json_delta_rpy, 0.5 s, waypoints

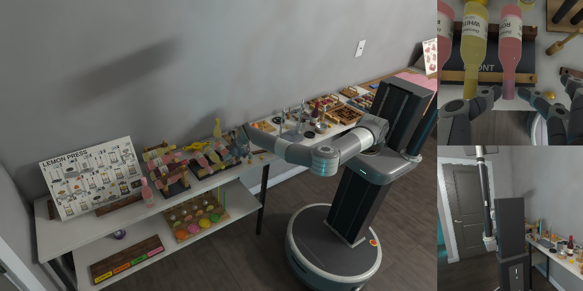R 532 -425 878, -3 -41 -91, -100 1 3, 28, tips 0 -27 174, 30 96 175, 0 24 177, -30 96 176. Base. Camera 1191 565 1906, -39 -68 -62, -86 50 -1

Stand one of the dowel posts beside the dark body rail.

{"arm": {"position": {"x": -45.2, "y": -18.0, "z": 90.5}, "rotation": {"roll": 1.7, "pitch": 0.2, "yaw": -3.6}, "grip": 0.22, "thumb": {"thumb_x": 0.0, "thumb_y": -2.6, "thumb_z": 1.1}, "index": {"index_x": 0.0, "index_y": 25.3, "index_z": -15.5}, "middle": {"middle_x": 0.0, "middle_y": 2.5, "middle_z": 0.0}, "ring": {"ring_x": 0.0, "ring_y": 27.3, "ring_z": -17.8}}, "base": {"forward": -0.1, "left": 0.0, "turn_left": 0.0}}
